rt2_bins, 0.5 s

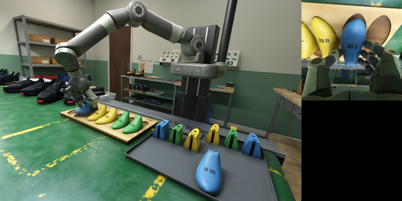R 553 -363 73, -38 -3 -92, 9 -100 0, 51, tips 0 -38 175, 30 41 178, 0 36 178, -30 30 178. Base. Camera 966 358 317, -78 -57 -26, -60 80 7

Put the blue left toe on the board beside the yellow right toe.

0 131 128 113 128 126 126 194 128 128 128 128 128 128 128 128 128 128 128 128 128 128 128
